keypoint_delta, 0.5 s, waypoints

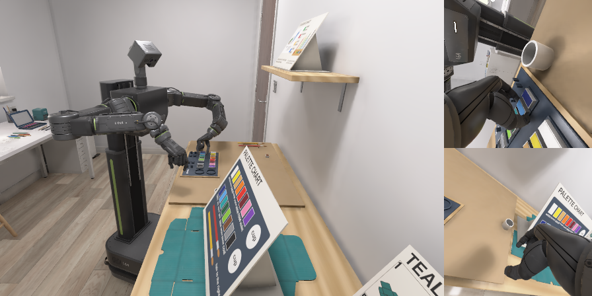R -161 424 885, 0 100 0, 94 0 -33, 27, tips 12 12 105, 13 66 106, 5 37 62, -9 34 56, -18 33 50. L -96 532 1302, 1 88 -47, 100 -1 0, 18, tips 13 -18 104, 12 -59 105, 5 -37 52, -9 -36 47, -18 -35 43. Base. Camera 563, 1 36 93, 100 -3 0

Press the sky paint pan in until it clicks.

R501500500503500498494500502t500500500i500500500m500500500r500500500l500500500 L498482491518506518498510518t500506500i500493500m500500507r500501505l501503505 B500500500
